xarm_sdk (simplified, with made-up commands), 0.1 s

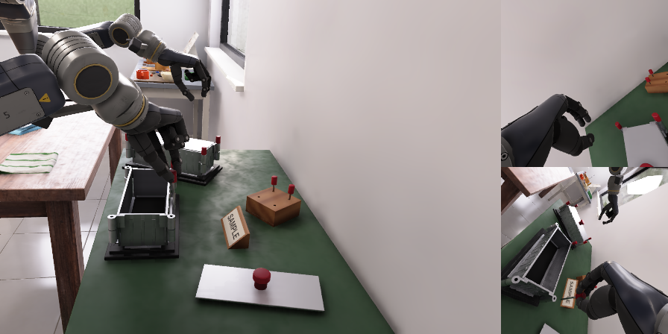R 430 -170 166, 43 -1 -90, 24 97 10, 5, tips 15 36 124, 24 53 125, 6 58 125, -10 43 56, -22 42 51. L 508 269 204, 39 -5 -92, -92 11 -39, 20, tips 15 -29 125, 24 -64 126, 7 -64 126, -10 -40 66, -21 -39 60. Base. Camera 421 -765 426, 22 90 -38, 98 -20 8
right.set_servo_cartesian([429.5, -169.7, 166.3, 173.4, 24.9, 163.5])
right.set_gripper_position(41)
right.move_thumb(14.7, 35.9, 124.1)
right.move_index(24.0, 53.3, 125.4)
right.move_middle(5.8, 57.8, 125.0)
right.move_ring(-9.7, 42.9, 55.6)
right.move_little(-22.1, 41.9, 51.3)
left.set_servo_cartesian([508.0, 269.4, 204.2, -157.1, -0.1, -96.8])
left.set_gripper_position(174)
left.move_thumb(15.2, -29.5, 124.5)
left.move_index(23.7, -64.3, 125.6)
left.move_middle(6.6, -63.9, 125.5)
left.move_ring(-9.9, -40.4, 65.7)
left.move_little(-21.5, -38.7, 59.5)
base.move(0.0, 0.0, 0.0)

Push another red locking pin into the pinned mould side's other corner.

right.set_servo_cartesian([428.6, -169.7, 158.8, 173.7, 24.6, 163.7])
right.set_gripper_position(0)
right.move_thumb(14.7, 42.9, 122.1)
right.move_index(23.1, 51.3, 124.4)
right.move_middle(5.8, 52.8, 123.0)
right.move_ring(-9.8, 43.1, 55.3)
right.move_little(-21.8, 41.9, 51.3)
left.set_servo_cartesian([508.1, 269.7, 204.2, -157.1, -0.2, -96.8])
left.set_gripper_position(173)
left.move_thumb(15.3, -29.3, 124.5)
left.move_index(23.6, -64.5, 125.6)
left.move_middle(6.6, -64.0, 125.5)
left.move_ring(-9.9, -40.5, 65.6)
left.move_little(-21.2, -38.7, 59.5)
base.move(-0.2, -0.1, 0.0)
